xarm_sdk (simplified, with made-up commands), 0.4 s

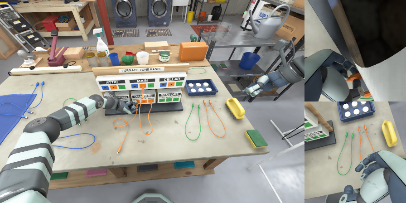R 462 -335 347, -20 79 -58, 58 -38 -72, 20, tips 13 17 91, 14 62 92, 5 37 62, -8 34 55. L 640 86 72, 54 -84 -7, 22 5 97, 1, tips 10 -29 89, 16 -46 91, 5 -38 52, -8 -36 47. Base. Head 0 49. Camera 129 -2 678, 66 0 -75, 0 -100 0
right.set_servo_cartesian([461.7, -334.9, 347.4, -128.6, -22.6, 31.1])
right.set_gripper_position(210)
right.move_thumb(13.3, 16.8, 90.5)
right.move_index(13.7, 61.9, 91.6)
right.move_middle(5.2, 36.7, 61.9)
right.move_ring(-8.5, 33.9, 55.4)
left.set_servo_cartesian([640.2, 86.0, 72.4, 94.3, 12.2, 33.6])
left.set_gripper_position(7)
left.move_thumb(9.8, -28.8, 89.2)
left.move_index(15.6, -46.5, 91.3)
left.move_middle(5.4, -37.7, 52.3)
left.move_ring(-8.4, -35.8, 46.8)
base.move(0.0, 0.0, 0.0)
head.move(0.0, 48.7)

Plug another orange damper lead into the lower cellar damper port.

right.set_servo_cartesian([463.2, -334.9, 346.8, -128.6, -22.5, 31.1])
right.set_gripper_position(213)
right.move_thumb(13.3, 16.6, 90.6)
right.move_index(13.3, 62.2, 91.8)
right.move_middle(6.0, 36.7, 61.6)
right.move_ring(-8.5, 33.9, 55.5)
left.set_servo_cartesian([650.0, 85.7, 74.8, 94.1, 11.8, 34.0])
left.set_gripper_position(3)
left.move_thumb(16.8, -47.3, 78.1)
left.move_index(20.0, -27.7, 77.9)
left.move_middle(5.4, -37.8, 52.9)
left.move_ring(-8.4, -35.8, 47.2)
base.move(0.2, 0.0, 0.0)
head.move(-0.1, 48.7)
